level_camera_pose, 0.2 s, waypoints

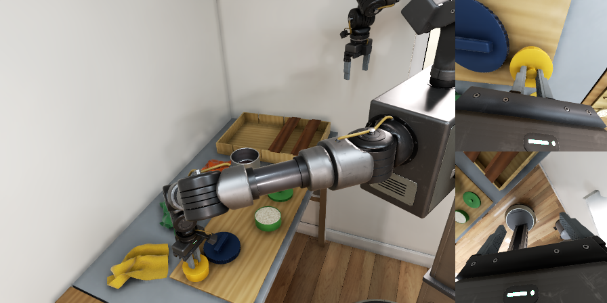R 453 535 1311, 0 100 0, 78 0 62, 110. L -216 898 740, -1 100 1, -54 0 -84, 20. Base. Camera 961, -6 54 84, 99 12 0
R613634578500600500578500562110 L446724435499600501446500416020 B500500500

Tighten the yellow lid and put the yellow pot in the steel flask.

R612634578500600500578500562110 L446729435500600500410500456000
